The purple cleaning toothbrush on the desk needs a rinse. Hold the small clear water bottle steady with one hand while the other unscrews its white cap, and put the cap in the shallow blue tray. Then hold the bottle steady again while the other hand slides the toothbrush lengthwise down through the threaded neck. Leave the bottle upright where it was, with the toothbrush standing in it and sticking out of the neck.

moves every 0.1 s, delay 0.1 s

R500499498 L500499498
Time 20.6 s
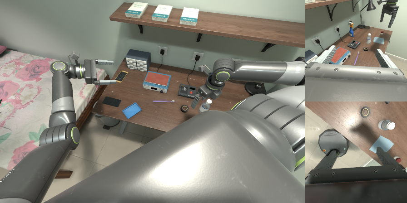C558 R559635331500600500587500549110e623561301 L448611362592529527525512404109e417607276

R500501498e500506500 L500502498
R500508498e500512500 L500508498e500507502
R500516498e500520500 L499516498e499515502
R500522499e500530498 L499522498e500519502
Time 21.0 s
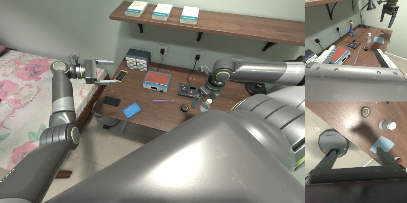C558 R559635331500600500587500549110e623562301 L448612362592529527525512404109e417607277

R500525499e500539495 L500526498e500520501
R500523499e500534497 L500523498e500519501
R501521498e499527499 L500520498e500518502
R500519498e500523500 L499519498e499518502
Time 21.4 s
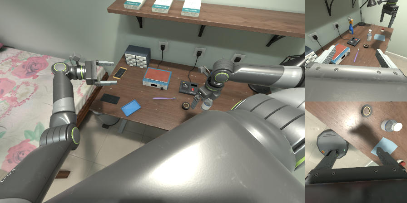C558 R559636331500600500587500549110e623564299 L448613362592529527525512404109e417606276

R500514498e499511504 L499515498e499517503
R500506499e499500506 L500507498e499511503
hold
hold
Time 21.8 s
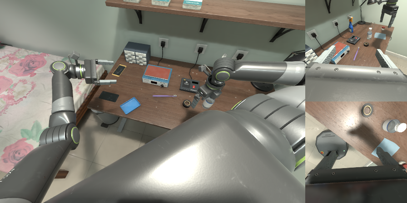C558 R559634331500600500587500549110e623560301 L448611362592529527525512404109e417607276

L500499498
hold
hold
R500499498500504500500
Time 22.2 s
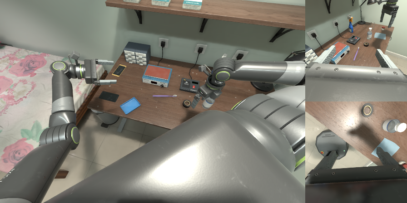C558 R559635331500600500587500549110e623561301 L448611362592529527525512404109e417607277

R500499498500509500500
R500499498500518500500
R500499498500527500500
R500499499500537500500
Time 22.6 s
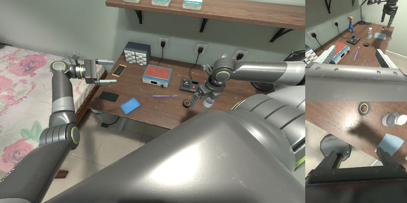C558 R559635331500600499595500530110e623561301 L448611362592529527525512404109e417607277

R501499499500545500500
R501499498500549499500
R500498498500551499500
R500498499501549500500
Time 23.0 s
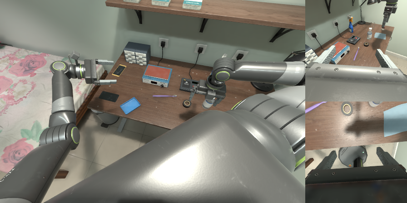C558 R559635331500600499593500463110e623561301 L448611362592529527525512404109e417607277

R500499499501546500500
R500499498500537500500
R500499498500526500500
R501500499500519500500
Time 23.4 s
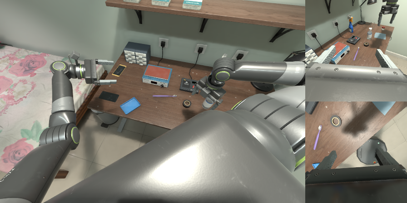C558 R559634331500600500554500416110e623561301 L448611362592529527525512404109e417607277

R501500499500518500500
R502502501500518500500
R503504503500518500496
R505506505500518500500
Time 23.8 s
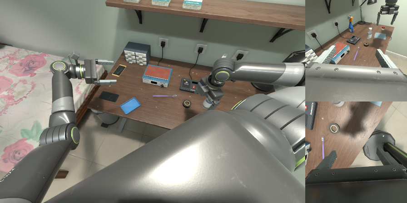C558 R560636332500600499524499403110e623564300 L448611362592529527525512404109e417607277

R507508507501518500500
R511510512501518500496
R514513516500518500500
R522514522500518500496
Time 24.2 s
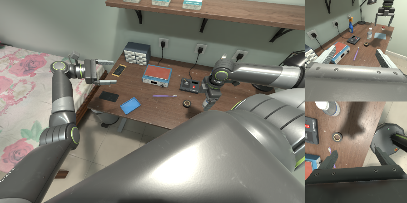C558 R564641338500600499497499400102e623568298 L448611362592529527525512404109e417607277

R530514529500518499500
R535510530500518499496
R536506528501518500500
R536503525501517500496
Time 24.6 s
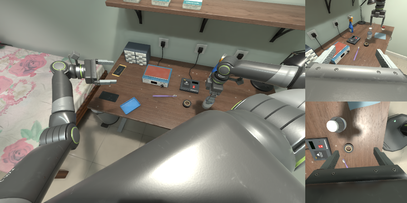C558 R579646351500600499469499405094e623566299 L448611362592529527525512404109e417607276

R535502522501517500500
R530503517501515499496
R524504512500513499500
R516504507500509500496
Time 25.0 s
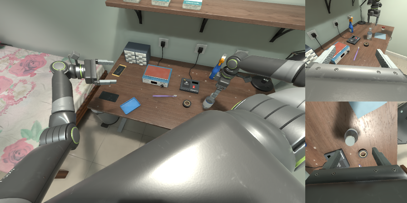C558 R591648359500600499450500414086e623564299 L448611362592529527525512404109e417607276

R509502504501505500500
R504501501501502500496
hold
R500499498500500499496
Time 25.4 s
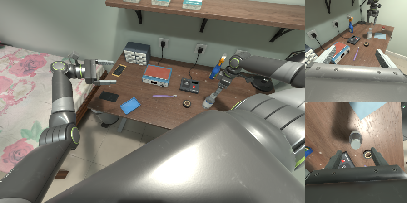C558 R595649361499600500444499417078e623566299 L448611362592529527525512404109e417607276

hold
R500498498500500500496
hold
hold
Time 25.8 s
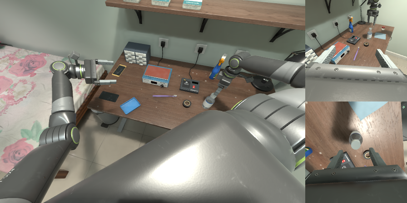C558 R595649361500600499444500417070e623567299 L448611362592529527525512404109e417607276

hold
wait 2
R500497497 L499498496
hold
hold
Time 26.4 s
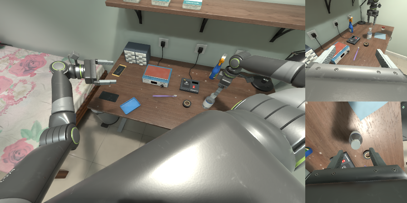C558 R595649361500600499444500417070e623566299 L448611361592529527525512404109e417607276

hold
R499500498 L500499499
R500503498
R500508499
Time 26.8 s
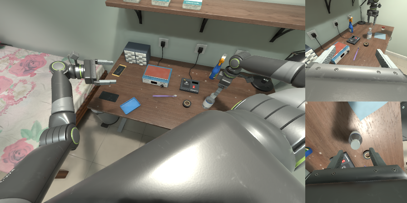C558 R595650361500600499444500417070e623567299 L448611361592529527525512404109e417608276

R500517499
R500524499501500500496
R500525499
R500522499
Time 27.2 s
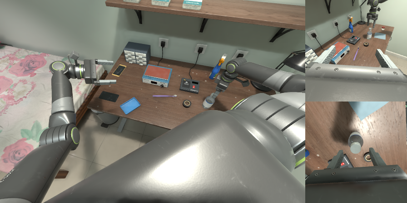C558 R595659361500600500444500417070e621580296 L448611361592529527525512404109e417607276

R499515499
R499508499
R500503498500501500496
hold
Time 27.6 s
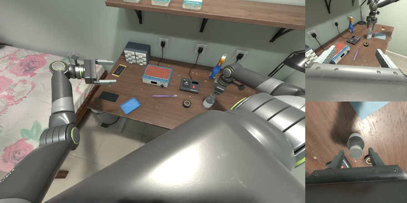C558 R595665361500600500443500418062e619586295 L448611361592529527525512404109e417608276

R500498499500500500496
R500498499
R500498499500500500496
R500499498
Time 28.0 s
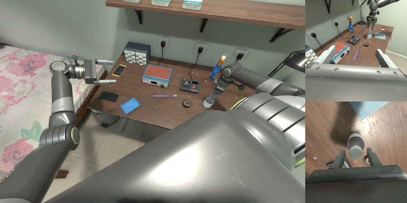C558 R595664361500600500443499418054e619586295 L448611361592529527525512404109e417608276

R500499498500500500496
hold
R500498499500500500496
hold
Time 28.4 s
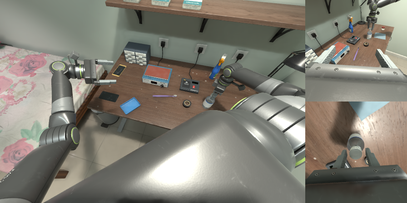C558 R595664361500600499443499418046e619586296 L448611361592529527525512404109e417608276

R499499499501500500496
R499499498
R500499498500500499496
hold
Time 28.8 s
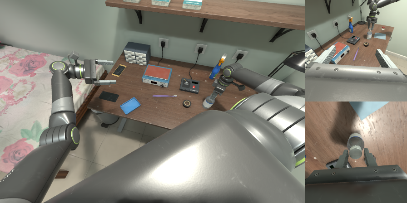C558 R595664361500600500443500418038e619586295 L448611361592529527525512404109e417608276

R500499499500500500496
hold
R500498498500500500496
hold
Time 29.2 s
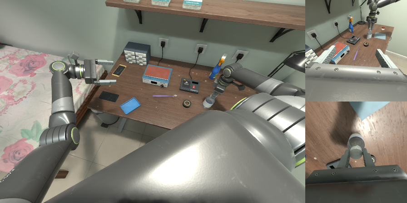C558 R595664361500600500443500418033e619586295 L448611361592529527525512404109e417607276

hold
R499498499500500500496
hold
hold
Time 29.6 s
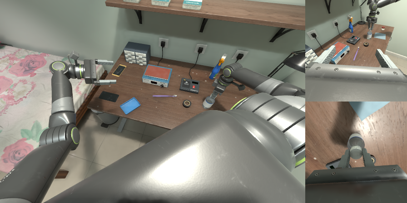C558 R595664361500600499443499418032e619586296 L448611361592529527525512404109e417608276

hold
R500496498 L495505495500498500496
R499494499 L489513492500496499500
R497490503 L481523487501493498500
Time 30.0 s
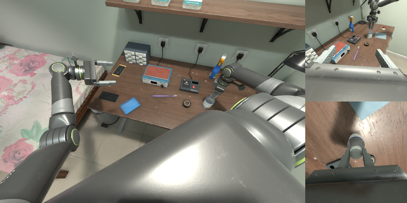C558 R595664361500600499443499418032e619585296 L446614360591529530528512405109e416610274

R494486507 L474532483501490498500
R490484513501499500500 L471538481501488497500
R485485519501498500500 L471540481501487496496
R479487523500498500500 L471541482501485496500
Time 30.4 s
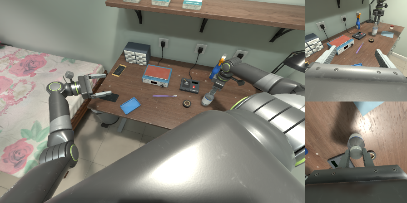C558 R592659366500600500444500417032e618584299 L436628354586525543542511410101e414619263

R474489525500498500500 L472541483501484496496
R470490524 L475539485501483495500
R466490522501498500500 L479537488502483495500
R463491520 L482534491502483495500
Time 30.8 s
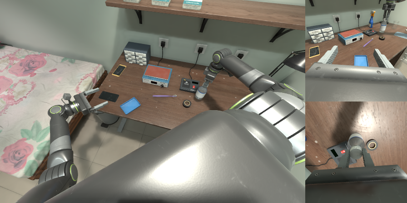C558 R578654379500600500447500415032e606596310 L423648347573518566566509425097e415630244

R462492517500498500500 L486529495502483494500
R459493515500498500500 L491525499502483493500
R456494514500498500500 L495521503502483494497
R454495512 L498517506502485495500
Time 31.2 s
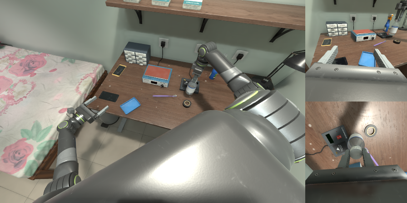C558 R563652386500600500449500414032e594603318 L419659346557510582582504442097e418633239

R452495510501498500500 L500513507502488495497
R451495507501498500500 L500507505502492497500
R449495505500498501500 L501503502501495498500
R447496503500498501500
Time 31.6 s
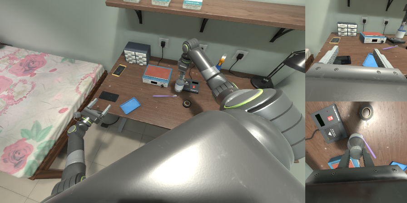C558 R541650390500600500451500413032e576610325 L419664349544505590590501456094e424635238

R446497501 L500500499
R446497499500498500500
R446497497
R446498495501498500500
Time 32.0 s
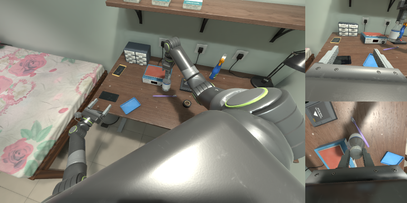C558 R515649391500600499454499411032e550615330 L419664350543505590590500457094e425635238

R447498493501498500500
R446498491
R446498490500498501500
R447499488
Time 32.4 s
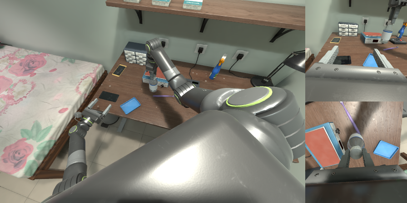C558 R491649388500600500456500410032e530615329 L419664350543505590590500457094e425635238

R448499487500498500500
R448499485
R448499483500498500500
R449499481
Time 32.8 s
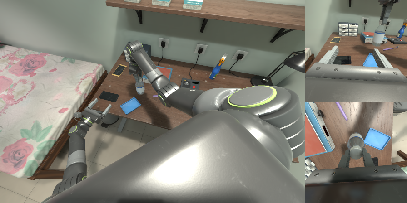C558 R468650382500600499459500409032e512612325 L419664350543505590590500457094e426635238

R450499480501499501500
R451499479501498501500
R452499477
R453498475500498500500
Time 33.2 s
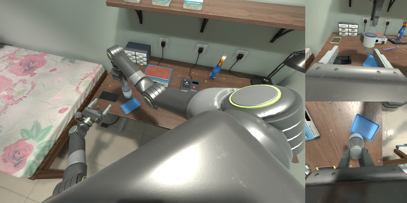C558 R446650373500600500461500408032e496606320 L419664350543505590590500457094e426635238

R455498474
R461498475500499501500
R469499478500499501500
R479499484
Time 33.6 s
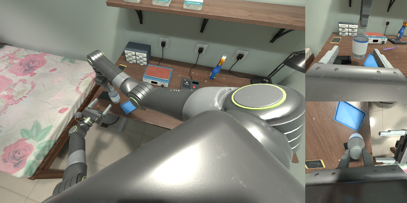C558 R428650363500600500463500407032e485599316 L419664350543505590590500457094e426635238

R488498490500499500500
R496498495
hold
hold
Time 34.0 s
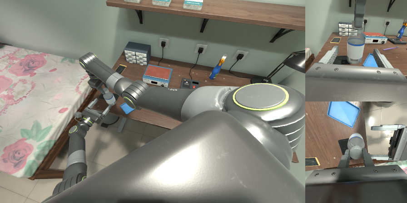C558 R424650361500600500464500407032e482597315 L419664350543505590590500457094e426635238

hold
hold
R503499499 L502498500
R504499500
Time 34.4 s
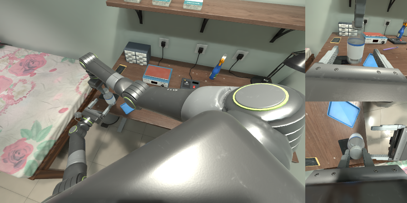C558 R425650361500600500464500407032e483597315 L420664350543505590590500457094e426635238

L502498500
hold
hold
L503499503
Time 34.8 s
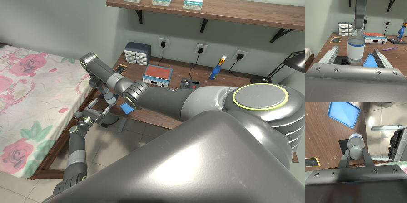C558 R425650361500600500464500407032e483598315 L420664350543505590590500457094e426635238

L506500508
L509501514
L511501520500500500496
L512500524
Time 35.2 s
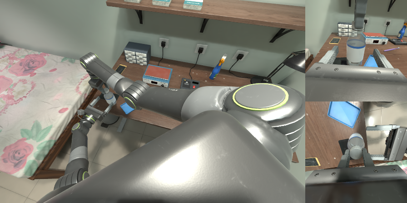C558 R425650361500600500464500407032e483598315 L422665355543505590590500457094e426633242

L513500524
L512500521
L510500517
L507499511500500501496
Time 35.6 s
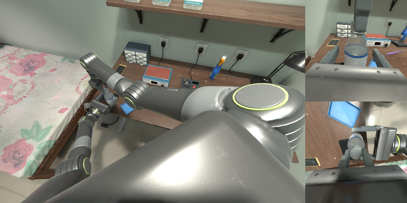C558 R425650361500600500464500407032e483598315 L427665365543505590590500457090e426628253

L504499506
L502499502500500500496
hold
L501497498500500500497
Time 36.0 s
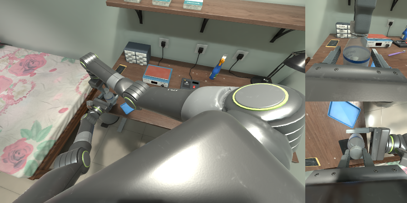C558 R425650361500600500464500407032e483598315 L428666368543505590590500457082e425624259

hold
L502498498500500500496
hold
L501498498500500500496
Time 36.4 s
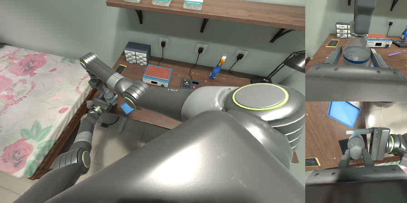C558 R425650361500600500464500407032e483598315 L428666368543505590590500457075e425625259

hold
L501498498500500500496
hold
L501497498500500500496
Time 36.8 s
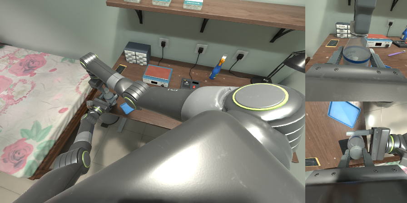C558 R425650361500600500464500407032e483598315 L428666368543505590590500457067e425625259

hold
L501498498500500501496
hold
L502498498500500500496
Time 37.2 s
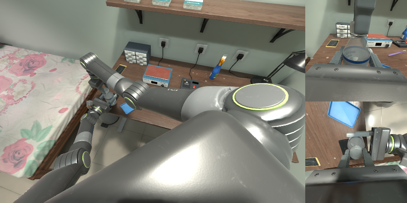C558 R425650361500600500464500407032e483598315 L428665368543505590590500457060e425625258

hold
L501498499500500500496
hold
L501498498500500500496
